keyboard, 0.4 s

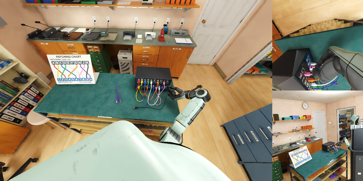R 290 617 505, -63 6 77, -7 99 -13, 0, tips 21 43 149, 21 70 150, 8 54 78, -13 51 69. Base. Head 59 52. Camera 1606, 0 79 62, 100 0 0

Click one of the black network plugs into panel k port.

> d3 w15 i4 q1 l1 thumb 0 2 -1 index 0 -3 -1 middle 0 0 -1 ring 0 0 -1
